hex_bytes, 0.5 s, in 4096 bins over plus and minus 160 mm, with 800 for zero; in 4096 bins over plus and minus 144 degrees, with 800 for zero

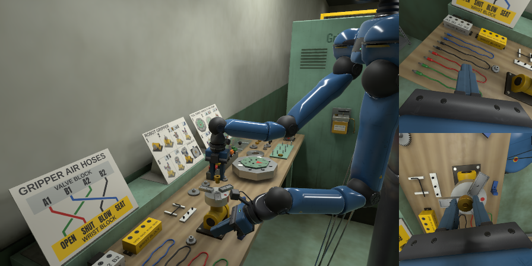R 64 513 1051, -1 100 1, 93 1 -37, 31. L 38 543 720, -80 57 17, 21 0 98, 0. Base. Camera 1542, -1 29 96, 100 3 0

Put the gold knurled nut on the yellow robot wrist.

72781A8DC7F48017AAFFF800800800800800800FFF800800800
